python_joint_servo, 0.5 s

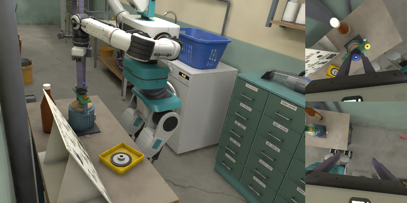R joints -17 131 54 101 136 -106 44, 340 -278 1206, 0 0 -100, 0 -100 0, 128. L joints 103 39 -90 105 102 -96 39, 433 154 997, 0 0 -100, -46 -89 0, 40. Torso joints 340. Base. Camera 699 1192 1432, -47 -77 -43, -87 48 11
right.servo_j([-0.300, 2.285, 0.937, 1.765, 2.377, -1.852, 0.765])
right.gripper.move(0.128)
left.servo_j([1.798, 0.678, -1.565, 1.831, 1.781, -1.668, 0.687])
left.gripper.move(0.040)
torso.move(0.340)
base.move(0.000, 0.000, 0.000)

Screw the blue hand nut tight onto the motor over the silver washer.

left.servo_j([1.830, 0.678, -1.605, 1.831, 1.798, -1.643, 1.065])
left.gripper.move(0.000)
